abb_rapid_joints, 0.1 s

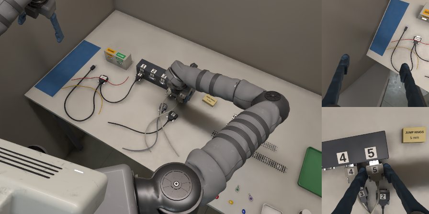R joints 81 65 -102 107 -141 84 -114, 522 -414 55, 21 -18 -96, -67 -74 -1, 40. L joints 99 3 -75 49 117 -139 65, 704 89 371, 25 28 -93, -41 -83 -36, 124. Camera -54 -178 977, 50 -12 -86, -20 -98 2
T_ROB_R: MoveAbsJ [81.1,65.3,-101.7,106.5,-140.8,84.5,-113.9], vmax, fine, tool0;
T_ROB_R: g_MoveTo 39.5;
T_ROB_L: MoveAbsJ [99.0,3.1,-74.6,49.4,116.7,-139.0,65.5], vmax, fine, tool0;
T_ROB_L: g_MoveTo 124.0;

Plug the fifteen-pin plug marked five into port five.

T_ROB_R: MoveAbsJ [81.2,65.4,-101.6,106.7,-140.5,84.6,-114.1], vmax, fine, tool0;
T_ROB_R: g_MoveTo 0.1;
T_ROB_L: MoveAbsJ [99.0,3.0,-74.5,49.2,116.5,-139.0,65.4], vmax, fine, tool0;
